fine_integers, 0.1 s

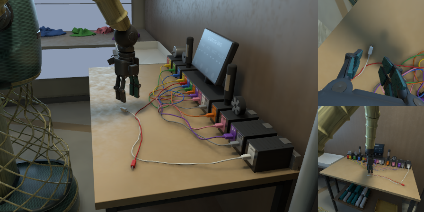R 591 -357 77, 0 0 -100, 80 60 0, 55. Base. Camera 564 -1402 523, 13 89 -43, 99 -14 2
59080,-35716,7700,-14095,-28068,27,5533,0,0,0

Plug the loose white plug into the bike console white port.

58728,-36001,6563,-13830,-28241,91,5532,-11,0,-6
